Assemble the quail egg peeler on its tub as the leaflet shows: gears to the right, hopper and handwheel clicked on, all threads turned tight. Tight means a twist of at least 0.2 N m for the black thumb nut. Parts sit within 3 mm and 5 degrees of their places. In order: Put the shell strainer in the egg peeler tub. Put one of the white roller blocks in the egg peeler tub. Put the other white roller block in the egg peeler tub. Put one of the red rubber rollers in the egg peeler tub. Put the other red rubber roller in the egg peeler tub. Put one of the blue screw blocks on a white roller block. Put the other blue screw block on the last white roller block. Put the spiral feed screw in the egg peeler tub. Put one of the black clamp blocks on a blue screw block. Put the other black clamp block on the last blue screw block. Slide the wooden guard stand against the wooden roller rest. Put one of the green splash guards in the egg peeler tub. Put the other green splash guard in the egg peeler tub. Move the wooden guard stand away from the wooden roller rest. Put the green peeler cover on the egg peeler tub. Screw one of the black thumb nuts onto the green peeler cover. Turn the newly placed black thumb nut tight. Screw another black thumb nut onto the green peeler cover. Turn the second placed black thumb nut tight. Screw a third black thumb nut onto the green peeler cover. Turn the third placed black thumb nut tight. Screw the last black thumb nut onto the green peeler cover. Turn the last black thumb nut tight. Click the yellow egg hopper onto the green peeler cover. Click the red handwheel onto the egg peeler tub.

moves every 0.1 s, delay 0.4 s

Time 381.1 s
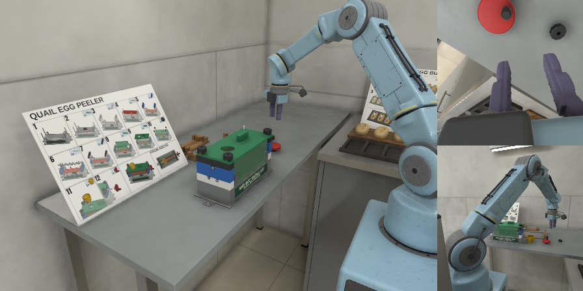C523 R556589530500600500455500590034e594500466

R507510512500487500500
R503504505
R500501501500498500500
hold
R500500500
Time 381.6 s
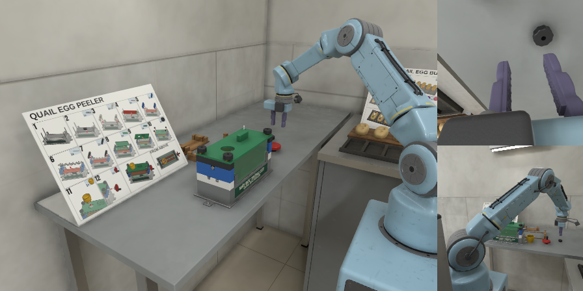C523 R563600543500600499419501558034e600513479

R500501501
R496505503
R492511506
R489517509
R489521509501500500500
R492520506
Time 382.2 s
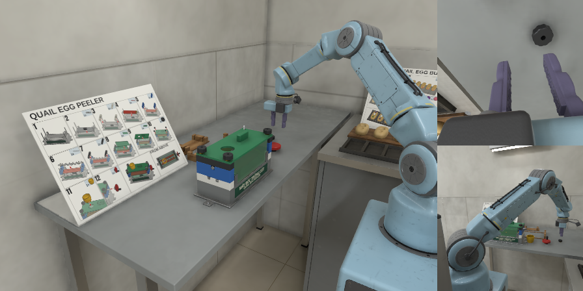C523 R563601544500600499417501555034e600514480

R496518503
R498515501
R499513501
R499507501
R498502501
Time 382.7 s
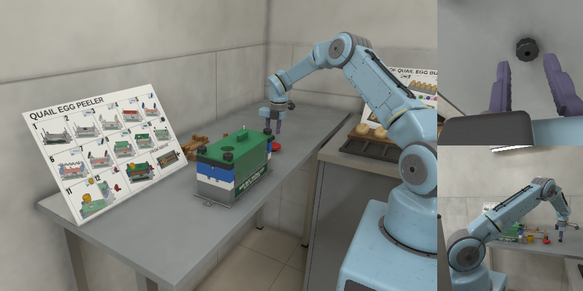C523 R558610548500600500417500555034e596522484

hold
hold
R500500500500500501466
hold
R501500501500500500500
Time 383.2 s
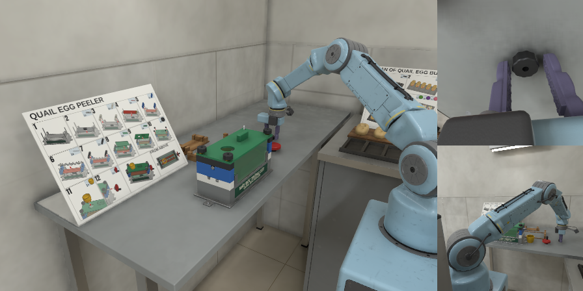C523 R558615548500600500417500555034e595526486

hold
R500500500
hold
hold
hold
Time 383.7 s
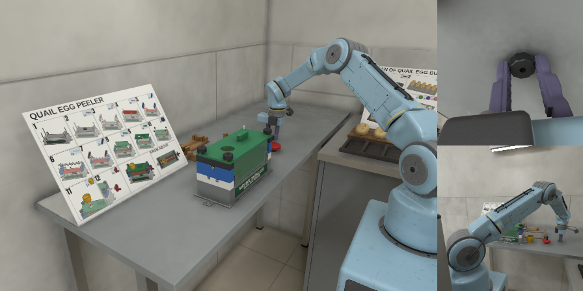C523 R558615548500600500417500555025e595526486

R500491500
R499481498500499500500
R495476490500496500500
R490476481500492500500
R485476471500488500500
